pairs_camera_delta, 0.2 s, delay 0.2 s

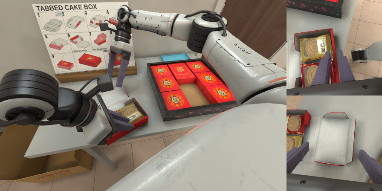R -141 -79 511, -29 89 34, -53 -45 72, 128. L -54 99 368, 42 38 82, 55 62 -56, 18. Base. Head -32 48. Camera 406, 0 -67 -74

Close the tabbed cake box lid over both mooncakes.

R: position x=+7 y=+31 z=+30 rotation rx=+3.4 ry=-1.2 rz=+1.6 | L: position x=+8 y=+8 z=+20 rotation rx=+0.0 ry=+0.3 rz=+0.4 | base forward=+0 left=+0 turn_left=+0.0 | head pan=+0.1 tilt=+0.0
